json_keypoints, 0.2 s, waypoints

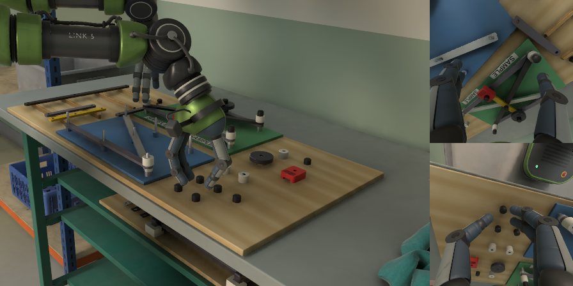R 358 -404 60, 0 0 -100, -32 95 0, 28, tips 0 -23 145, 12 22 147, -12 22 147. L 538 -15 106, -3 -1 -100, 78 62 -3, 126, tips 0 73 146, 12 -73 147, -12 -72 148. Base. Camera -155 -964 429, 65 66 -37, 72 -69 4
{"right": {"points": [359.0, -404.0, 179.6, 366.1, -426.2, 59.5, 350.9, -380.9, 59.7], "thumb": [0.0, -22.7, 145.4], "index": [11.5, 22.4, 146.7], "middle": [-11.5, 22.0, 146.7]}, "left": {"points": [541.3, -13.0, 225.9, 594.8, 30.6, 103.5, 480.4, -60.1, 108.3], "thumb": [0.0, 73.4, 146.2], "index": [11.5, -73.2, 147.3], "middle": [-11.5, -72.5, 147.5]}, "base": [0.0, 0.0, 0.000]}

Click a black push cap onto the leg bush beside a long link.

{"right": {"points": [358.9, -404.1, 179.6, 365.8, -426.0, 59.5, 350.7, -381.2, 59.8], "thumb": [0.0, -23.6, 145.4], "index": [11.5, 23.5, 146.7], "middle": [-11.5, 22.1, 146.7]}, "left": {"points": [539.4, -3.6, 221.6, 577.8, 37.7, 99.9, 493.7, -47.8, 103.5], "thumb": [0.0, 57.8, 145.9], "index": [11.5, -56.0, 147.0], "middle": [-11.5, -56.0, 147.0]}, "base": [0.1, 0.4, 0.000]}
